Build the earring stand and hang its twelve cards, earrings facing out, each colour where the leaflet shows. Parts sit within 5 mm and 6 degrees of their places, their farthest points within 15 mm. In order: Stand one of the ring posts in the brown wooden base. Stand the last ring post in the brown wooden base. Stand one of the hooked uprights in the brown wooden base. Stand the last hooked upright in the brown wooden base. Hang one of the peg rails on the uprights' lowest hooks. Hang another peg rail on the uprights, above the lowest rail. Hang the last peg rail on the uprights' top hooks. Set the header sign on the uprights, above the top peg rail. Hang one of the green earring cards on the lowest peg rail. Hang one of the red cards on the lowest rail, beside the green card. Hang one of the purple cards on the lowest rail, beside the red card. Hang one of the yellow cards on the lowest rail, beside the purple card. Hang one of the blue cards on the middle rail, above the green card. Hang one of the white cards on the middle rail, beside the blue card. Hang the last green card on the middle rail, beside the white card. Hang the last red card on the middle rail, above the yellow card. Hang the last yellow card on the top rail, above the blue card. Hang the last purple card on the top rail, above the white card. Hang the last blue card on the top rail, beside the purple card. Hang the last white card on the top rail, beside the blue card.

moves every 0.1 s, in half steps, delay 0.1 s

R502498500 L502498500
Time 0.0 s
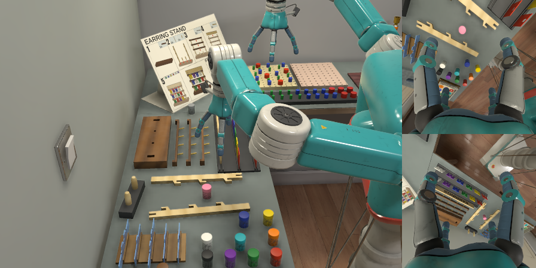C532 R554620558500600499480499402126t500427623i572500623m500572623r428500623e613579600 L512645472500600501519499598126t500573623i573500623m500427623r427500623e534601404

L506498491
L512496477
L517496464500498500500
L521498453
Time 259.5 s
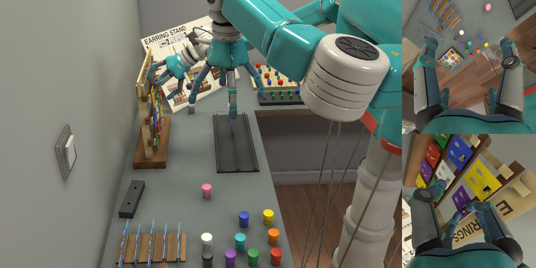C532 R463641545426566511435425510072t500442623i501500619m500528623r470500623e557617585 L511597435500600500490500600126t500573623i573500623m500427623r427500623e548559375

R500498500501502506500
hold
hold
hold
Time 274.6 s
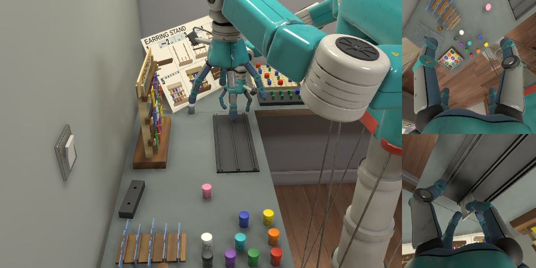C532 R527689591488599502401488508072t500442623i501500619m500528623r470500623e598612613 L511597435500600500490500600126t500573623i573500623m500427623r427500623e548559375

Rm500494501
hold
Rm500494501
Rm500494501
Rm500493500
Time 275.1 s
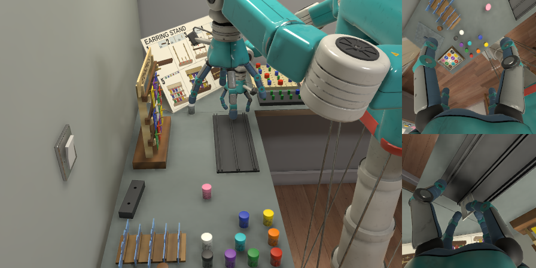C532 R527689591488599502401488508067t500442623i501500619m500523624r470500623e598612613 L511597435500600500490500600126t500573623i573500623m500427623r427500623e548559375

Rm500492500
Rm500491499
Rm500494499
hold
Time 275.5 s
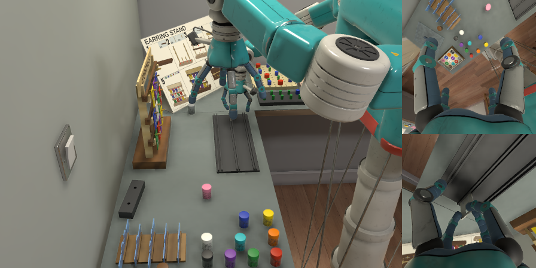C532 R527689591488599502401488508058t500442623i501500619m500514624r470500623e598612613 L511597435500600500490500600126t500573623i573500623m500427623r427500623e548559375

Rm500497499
Rm500496498
Ri499500500m500495497
R502496500m500494496
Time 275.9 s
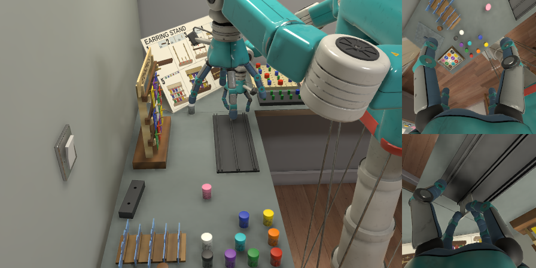C532 R527689591488599502401488508056t500442623i501500619m500512623r470500623e598612613 L511597435500600500490500600126t500573623i573500623m500427623r427500623e548559375

R502478500m500494496
R500456500
R493432495499500504500
R481416490500500510500
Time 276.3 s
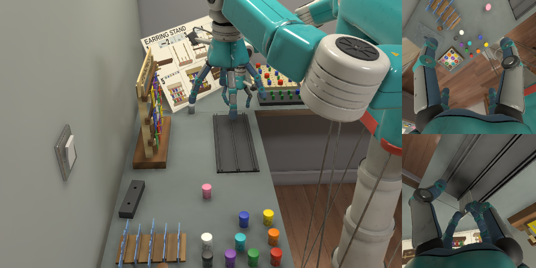C532 R527683591488599502401487508056t500442623i500500618m500512622r470500623e598610614 L511597435500600500490500600126t500573623i573500623m500427623r427500623e548559375

R459416482500500518500
R439422472499502525500
R428428468500502529500
R426430469500502531500
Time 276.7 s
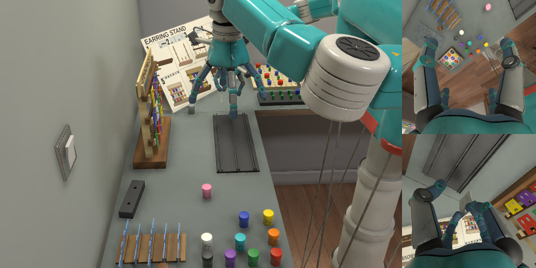C532 R516666586473596502404473509056t500442623i500500618m500512622r470500623e596604616 L511597435500600500490500600126t500573623i573500623m500427623r427500623e548559375

R427430466500502531500
R429430466500502531500
R427428466500500531500
R426432469500500529500
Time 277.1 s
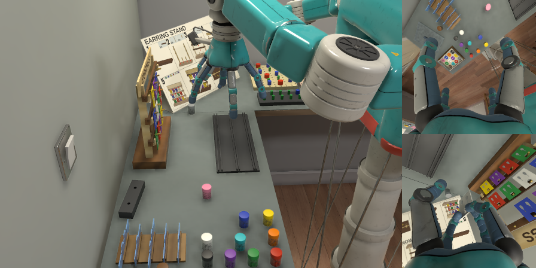C532 R500651579452588503413452510056t500442623i500500618m500512622r470500623e589606614 L511597435500600500490500600126t500573623i573500623m500427623r427500623e548559375

R425440473500502527500
R423450475499502525500
R423468484500500518500
R427484491500500510500
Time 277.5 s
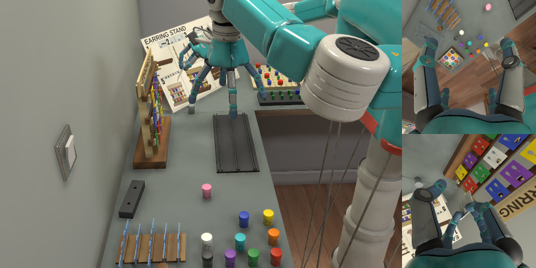C532 R482640574437577503423437511056t500442623i500500618m500512622r470500623e579608609 L511597435500600500490500600126t500573623i573500623m500427623r427500623e548559375

R438496497501500506500
R453502500
R476502501
hold
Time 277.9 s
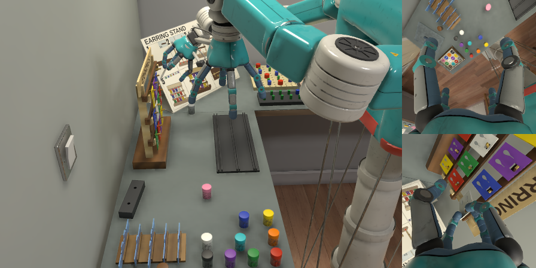C532 R470640573434575504425434510056t500442623i500500618m500512622r470500623e570610602 L511597435500600501490499600126t500573623i573500623m500427623r427500623e548559375

hold
hold
hold
hold
R496498501502502498500
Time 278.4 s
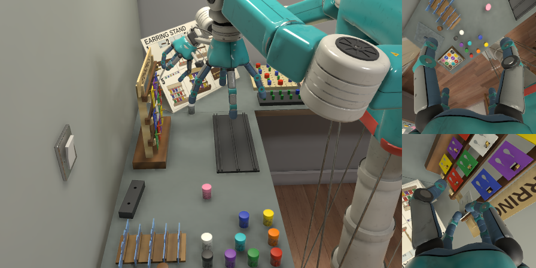C532 R470640573434575504425434510056t500442623i500500618m500512622r470500623e569610602 L511597435500600501490499600126t500573623i573500623m500427623r427500623e548559375

R488498501501502496500
R485498499
R486500501
R488502501
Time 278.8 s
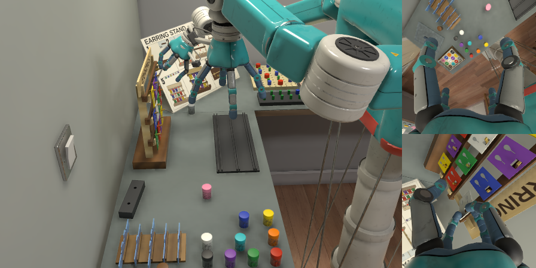C532 R467640573436577505424436510056t500442623i500500618m500512622r470500623e566609600 L511597435500600501490499600126t500573623i573500623m500427623r427500623e548559375

R490500500
hold
hold
hold
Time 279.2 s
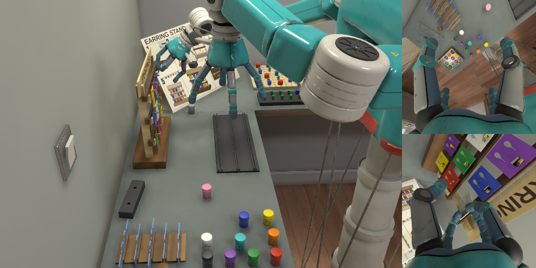C532 R465641573436577504424436510056t500442623i500500618m500512622r470500623e565609599 L511597435500600501490499600126t500573623i573500623m500427623r427500623e548559375

hold
hold
hold
R502496502
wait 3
Ri502500500m500506499
Ri503500501
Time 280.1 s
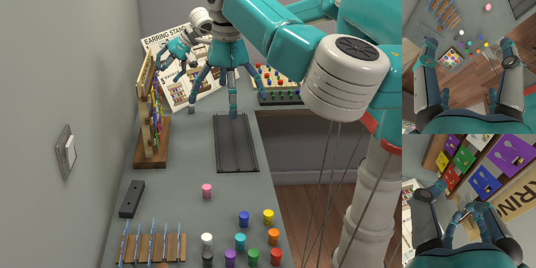C532 R465641573436577504424436510056t500442623i500500618m500512622r470500623e565609599 L511597435500600500490499600126t500573623i573500623m500427623r427500623e548559375

Rm500506499
Rm500506499
Ri499500500m500508501
Rm500510502
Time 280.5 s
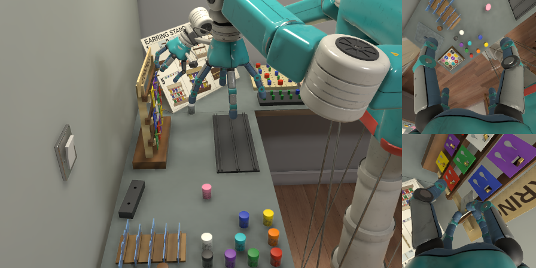C532 R465641573436577504424436510062t500442623i502500619m500518621r470500623e565609599 L511597435500600500490500600126t500573623i573500623m500427623r427500623e548559375

Rm500509502
hold
hold
R500498498503502505500
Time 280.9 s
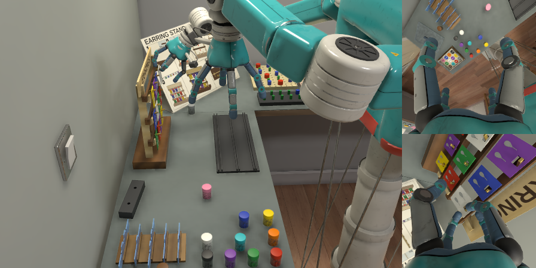C532 R465641573436577504424436510072t500442623i501500619m500528623r470500623e565609599 L511597435500600500490500600126t500573623i573500623m500427623r427500623e548559375

R498500498504504511500e504504501
R497500497505504513500
R498498498503504514500
R497500497503504514500
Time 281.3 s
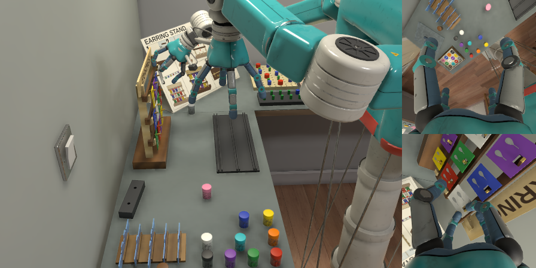C532 R464641573431572508429431510072t500442623i501500619m500528623r470500623e566610599 L511597435500600500490499600126t500573623i573500623m500427623r427500623e548559375

R495500497503504514500
R497500497505502513500
R499500496504502511500
R500498498
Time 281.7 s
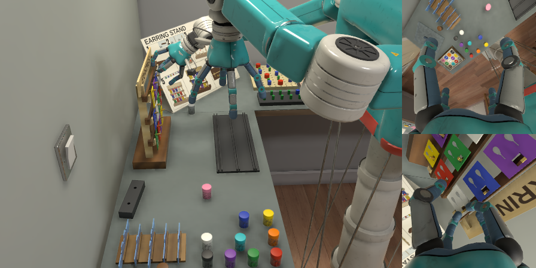C532 R463641573425565512436424510072t500442623i501500619m500528623r470500623e567613598 L511597435500600501490500600126t500573623i573500623m500427623r427500623e548559375

hold
hold
hold
R519494502t500512499i530500505m500518500r484500500
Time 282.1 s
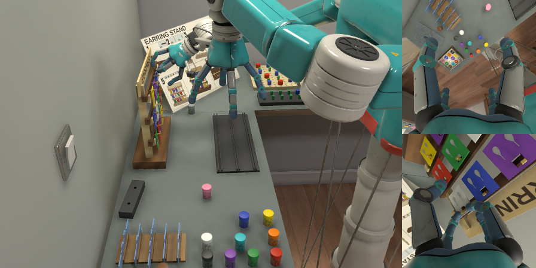C532 R462641572423563513438422510072t500442623i501500619m500528623r470500623e567614598 L511597435500600501490499600126t500573623i573500623m500427623r427500623e548559375

R536492498t500506499i551500504m500523500r478500500
R552488485498502500500t500504500i547500503m500521500
R559484469
R565484460500500500500
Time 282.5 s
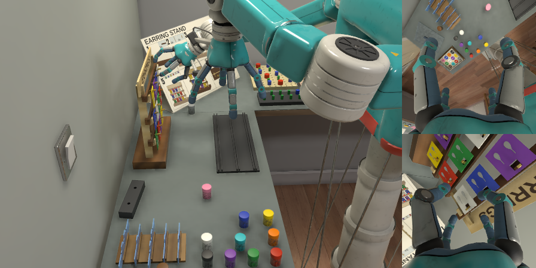C532 R469640571423563513438422510083t500449623i538500625m500546623r453500623e571615600 L511597435500600500490500600126t500573623i573500623m500427623r427500623e548559375

R567482457
R567482457
R567482457i501500500
R566482455e511506502
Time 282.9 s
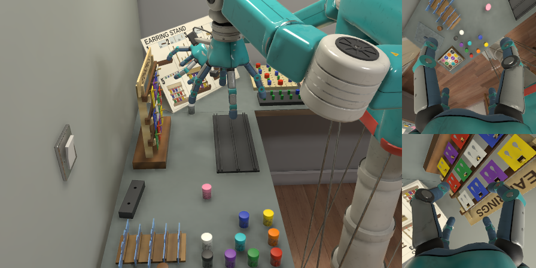C532 R482637562423563513438422510089t500448623i551500623m500551623r449500623e576617602 L511597435500600500490500600126t500573623i573500623m500427623r427500623e548559375

R566482455
R564482456
R563484458
R552486466
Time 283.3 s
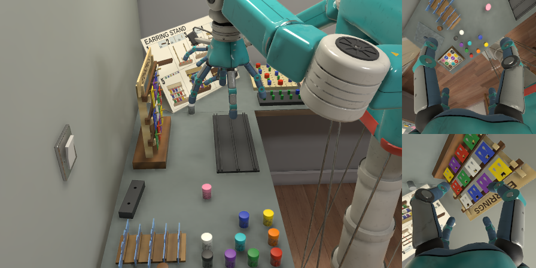C532 R496633553423562513438422510089t500448623i551500623m500551623r448500623e578619601 L511597435500600500490500600126t500573623i573500623m500427623r427500623e548559375

R536490476
R520494488
hold
R502498500
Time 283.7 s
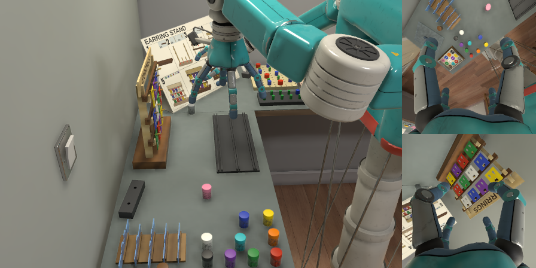C532 R504631547423562513438422510089t500448623i551500623m500551623r448500623e578621600 L511597435500600500490500600126t500573623i573500623m500427623r427500623e548559375

hold
hold
hold
hold
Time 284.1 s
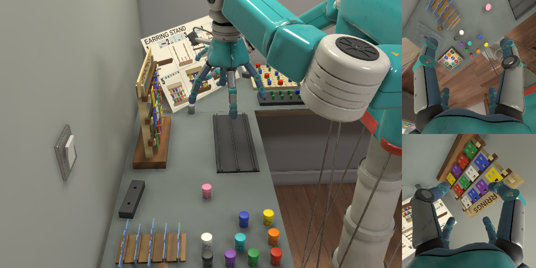C532 R504631547423563513438422510089t500448623i551500623m500551623r448500623e578621600 L511597435500600500490499600126t500573623i573500623m500427623r427500623e548559375

hold
hold
hold
hold
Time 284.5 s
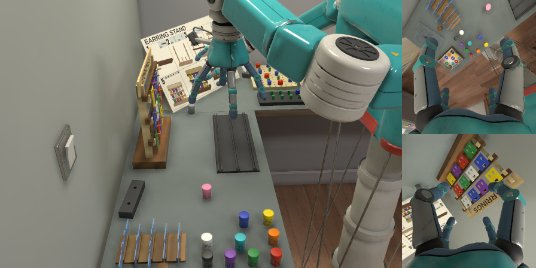C532 R504631547423563513438422510089t500448623i551500623m500551623r448500623e578621600 L511597435500600500490500600126t500573623i573500623m500427623r427500623e548559375

done
